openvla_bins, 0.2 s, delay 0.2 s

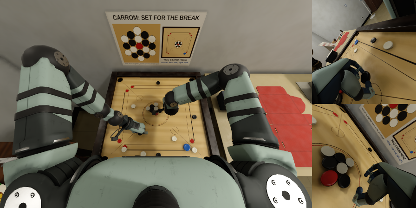R 59 17 741, 0 47 89, -3 -88 47, 20, tips 13 16 90, 14 62 91, 6 36 60, -8 33 53. L -92 169 655, 0 47 88, -99 -11 6, 15, tips 14 -20 91, 15 -58 91, 6 -37 56, -8 -34 51. Base. Head 0 62. Camera 683, 0 -47 -88

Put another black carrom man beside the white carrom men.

157 110 138 128 123 121 66 128 128 128 128 128 128 128 128 129 128 128 128 133 111 137 129 135 141 0 128 128 128 128 128 128 128 128 128 128 128 128 128 128 128 128 128
